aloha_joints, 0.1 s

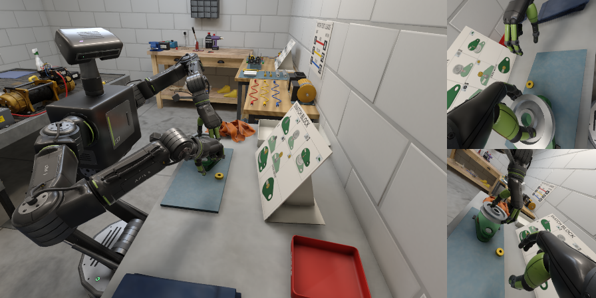R joints 83 59 -70 108 111 -52 -25, 472 -130 144, 14 30 -94, 35 88 33, 61, tips 15 9 125, 24 85 125, 6 86 125, -10 40 66, -21 39 60. L joints 118 37 -102 116 94 -63 40, 420 60 129, -10 11 -99, -76 64 15, 62, tips 18 -5 125, 23 -83 125, 5 -82 125, -10 -43 56, -22 -42 51. Torso joints 275. Base. Camera 608 -769 575, -12 86 -50, 99 15 2
[2.067, 0.647, -1.788, 2.016, 1.640, -1.101, 0.693, 0.65, 0.018, -0.005, 0.125, 0.023, -0.083, 0.125, 0.005, -0.082, 0.125, -0.010, -0.043, 0.056, -0.022, -0.042, 0.051, 1.457, 1.037, -1.215, 1.888, 1.942, -0.910, -0.430, 0.64, 0.015, 0.009, 0.125, 0.024, 0.085, 0.125, 0.006, 0.086, 0.125, -0.010, 0.040, 0.066, -0.021, 0.039, 0.060, 0.275, 0.000, 0.000, 0.000]

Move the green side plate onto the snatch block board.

[2.082, 0.804, -1.795, 2.066, 1.663, -1.132, 0.575, 0.49, 0.021, -0.062, 0.108, 0.020, -0.053, 0.118, 0.005, -0.055, 0.117, -0.011, -0.043, 0.056, -0.022, -0.042, 0.051, 1.468, 0.908, -1.249, 1.888, 1.920, -0.938, -0.429, 0.67, 0.015, 0.007, 0.124, 0.024, 0.086, 0.125, 0.006, 0.086, 0.125, -0.010, 0.041, 0.066, -0.021, 0.039, 0.060, 0.275, 0.000, 0.000, 0.000]
